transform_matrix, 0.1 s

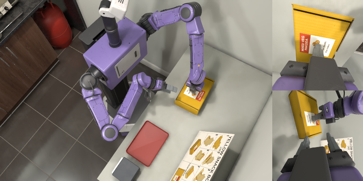R 400 66 171, 71 49 -50, 53 10 84, 60. L 489 179 88, 5 1 -100, -98 -19 -5, 0. Base. Camera 715 -443 1531, -32 25 -91, 74 66 -8
right matrix: -0.466 0.528 0.710 0.400 0.865 0.103 0.491 0.066 0.186 0.843 -0.504 0.171; gripper: 0.060
left matrix: 0.190 -0.980 0.050 0.489 -0.982 -0.190 0.011 0.179 -0.001 -0.051 -0.999 0.088; gripper: 0.000
base: 0.000 0.000 0.000

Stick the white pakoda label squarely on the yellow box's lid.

right matrix: -0.465 0.528 0.711 0.400 0.866 0.104 0.489 0.065 0.184 0.843 -0.505 0.171
left matrix: 0.191 -0.980 0.050 0.460 -0.982 -0.190 0.010 0.173 0.000 -0.051 -0.999 0.095
base: 0.000 0.000 0.001
